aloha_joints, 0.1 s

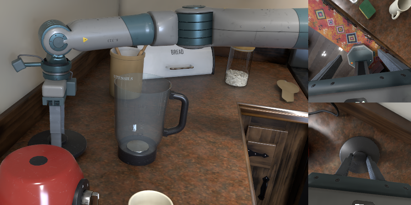R joints 77 57 -78 45 -96 85 -163, 646 -693 40, 0 0 -100, -50 -87 0, 50. L joints 109 11 -86 112 -70 90 -78, 440 -46 280, 0 0 -100, 0 -100 0, 128. Torso joints 787. Camera 949 68 510, -57 -72 -40, -80 59 9
[1.899, 0.201, -1.495, 1.962, -1.223, 1.575, -1.365, 1.00, 1.336, 1.003, -1.365, 0.788, -1.669, 1.484, -2.847, 0.39, 0.787]

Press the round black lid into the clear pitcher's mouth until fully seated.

[1.899, 0.201, -1.495, 1.963, -1.223, 1.575, -1.365, 1.00, 1.362, 1.012, -1.365, 0.804, -1.675, 1.511, -2.839, 0.31, 0.787]
